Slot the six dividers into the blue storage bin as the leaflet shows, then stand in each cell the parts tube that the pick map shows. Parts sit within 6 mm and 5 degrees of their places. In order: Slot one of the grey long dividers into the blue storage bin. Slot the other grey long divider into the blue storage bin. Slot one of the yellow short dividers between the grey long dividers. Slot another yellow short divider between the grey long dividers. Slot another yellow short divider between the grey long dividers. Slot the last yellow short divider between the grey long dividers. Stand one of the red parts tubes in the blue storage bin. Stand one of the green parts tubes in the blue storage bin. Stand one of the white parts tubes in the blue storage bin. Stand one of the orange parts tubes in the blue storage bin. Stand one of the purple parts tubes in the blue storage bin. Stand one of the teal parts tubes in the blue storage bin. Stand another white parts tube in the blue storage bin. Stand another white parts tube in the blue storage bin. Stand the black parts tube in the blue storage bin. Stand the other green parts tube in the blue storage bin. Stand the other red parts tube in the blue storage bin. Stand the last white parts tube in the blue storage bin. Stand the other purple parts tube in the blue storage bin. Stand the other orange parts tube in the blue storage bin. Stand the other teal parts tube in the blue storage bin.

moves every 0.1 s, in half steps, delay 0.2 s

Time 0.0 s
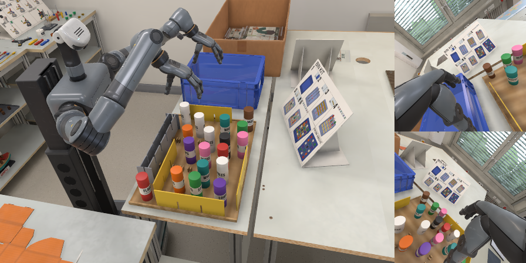C538 R476653501500600500600500492096t517487622i529606624m506607625r482607621e414642430 L497675594500600501400500508096t517513622i529394623m506393625r482393621e423675654

hold
B500500494
B500500480
R500500498 L500500498 B500500461
R499500494 B500500446
L499498492 B500500438
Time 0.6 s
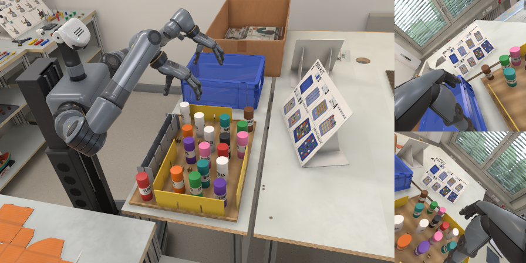C538 R474653496500600500599500487096t517487622i529606624m506607625r482607621e408642428 L500675587500600500401500514096t517513622i529394623m506393625r482393621e429675650

L499498494 B500500437
R498500500 B500500444
B500500456
B500500474
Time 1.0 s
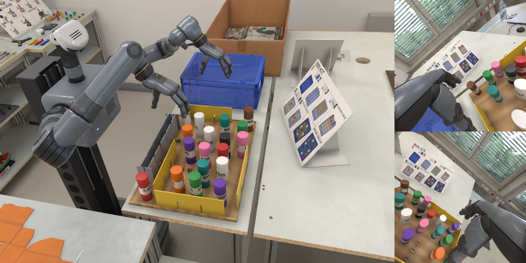C538 R464654473500600500595500469096t517487622i529606623m506607625r482607621e386642420 L506675559500600501405500531096t517513622i529394623m506393625r482393621e448675635

R501498504
R503500505 L501500506
hold
hold
